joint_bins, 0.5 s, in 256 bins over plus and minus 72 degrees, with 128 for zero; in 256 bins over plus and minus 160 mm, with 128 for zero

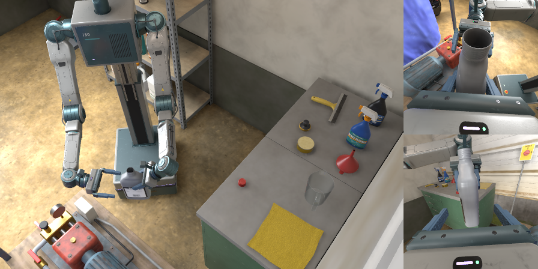R joints 40 -3 49 79 -78 -90, 748 -4 1057, 17 97 -15, 98 -18 -1, 110. L joints 54 1 42 51 -101 -90, 761 98 1085, -10 -76 -64, -99 13 1, 56. Torso joints 926. Camera 1651 363 2540, -61 3 -79, 9 100 -3

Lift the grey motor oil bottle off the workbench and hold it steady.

129 128 127 129 128 127 255 130 127 125 127 129 126 106 128
